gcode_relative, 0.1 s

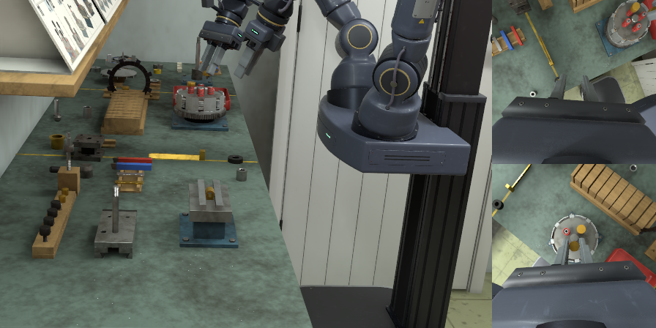R 493 -22 140, 37 33 -87, 67 -75 0, 20. L 429 237 194, 36 -22 -91, -51 -86 1, 30. Base. Camera 606 1759 507, -12 -94 -33, -99 11 7

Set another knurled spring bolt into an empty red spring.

T1 G91 G1 X-2.2 Y3.1 Z-2.0 A-0.2 B-0.3 C0.5 S0.5
